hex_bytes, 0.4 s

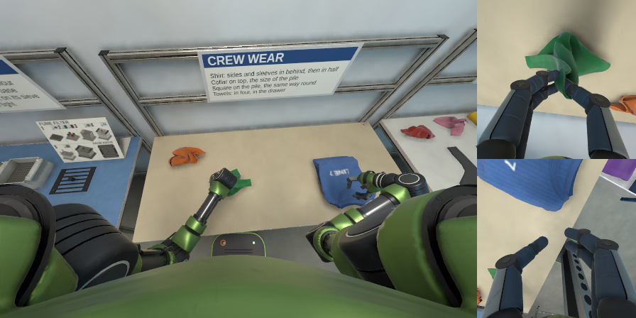R 552 741 247, 0 100 0, 53 0 -85, 26, tips 0 -22 146, 12 21 147, -12 21 146. L -72 857 331, 22 94 24, -96 18 20, 0, tips 0 10 144, 12 -3 146, -12 -2 145. Base. Head 0 60. Camera 1828, 0 87 50, 100 0 0

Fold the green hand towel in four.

800800800800800800CCA8008008008008008008008008008908B58097D389CA49FFF800800800800800800800800800800800800800800
